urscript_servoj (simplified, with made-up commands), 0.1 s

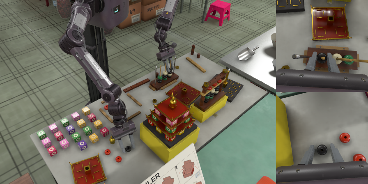R joints 82 65 -125 65 -26 -6 -52, 555 -596 836, 43 -25 -87, -50 -86 0, 42. L joints 89 19 -115 103 -49 -32 -35, 498 -9 906, 46 -18 -87, -35 -94 0, 27. Torso joints 793. Base. Camera 933 -1152 1812, -37 64 -67, 86 50 0
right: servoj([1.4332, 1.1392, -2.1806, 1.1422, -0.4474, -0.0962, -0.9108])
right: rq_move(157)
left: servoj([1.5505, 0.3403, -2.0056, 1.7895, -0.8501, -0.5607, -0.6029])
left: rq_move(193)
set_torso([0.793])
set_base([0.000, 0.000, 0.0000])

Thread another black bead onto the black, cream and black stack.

right: servoj([1.4300, 1.1344, -2.1796, 1.1347, -0.4475, -0.0914, -0.9097])
right: rq_move(250)
left: rq_move(158)
